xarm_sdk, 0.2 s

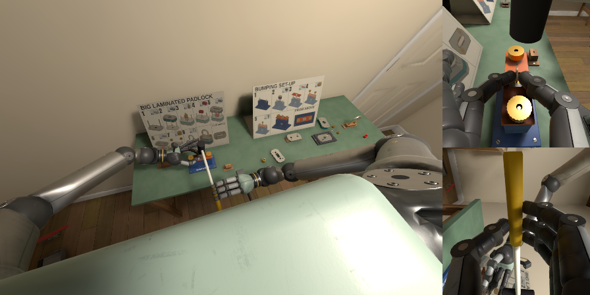R 267 -45 1024, -2 100 0, -12 -1 99, 12, tips 0 -16 145, 23 15 146, 0 13 146, -23 12 147. L 485 -4 954, -8 -94 -34, -99 10 -4, 2, tips 0 12 144, 23 -81 144, 0 -8 146, -23 -78 145. Base. Head -16 58. Camera 120 -20 1600, 50 -15 -85, -28 -96 0
right.set_servo_cartesian([266.6, -44.8, 1024.3, 89.8, 6.9, -178.6])
right.set_gripper_position(80)
right.move_thumb(0.0, -16.2, 145.1)
right.move_index(23.0, 14.6, 145.9)
right.move_middle(0.0, 13.3, 146.4)
right.move_ring(-23.0, 12.4, 146.5)
left.set_servo_cartesian([484.7, -4.2, 954.1, -173.9, -69.9, -101.7])
left.set_gripper_position(11)
left.move_thumb(0.0, 11.7, 144.0)
left.move_index(23.0, -80.6, 143.8)
left.move_middle(0.0, -7.7, 146.2)
left.move_ring(-23.0, -78.1, 145.2)
base.move(0.0, 0.0, 0.0)
head.move(-16.4, 58.5)

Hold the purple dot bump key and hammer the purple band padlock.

right.set_servo_cartesian([266.8, -44.9, 1025.7, 89.8, 7.2, -178.6])
right.set_gripper_position(1)
right.move_thumb(0.0, 6.6, 134.5)
right.move_index(23.0, 2.6, 141.1)
right.move_middle(0.0, 0.2, 141.0)
right.move_ring(-23.0, 3.5, 143.2)
left.set_servo_cartesian([484.6, -4.0, 954.1, -174.0, -69.9, -101.6])
left.move_thumb(0.0, 11.7, 143.0)
left.move_index(23.0, -80.7, 143.7)
left.move_middle(0.0, -7.3, 145.9)
left.move_ring(-23.0, -78.0, 145.2)
base.move(-0.1, 0.0, 0.0)
head.move(-16.2, 58.4)
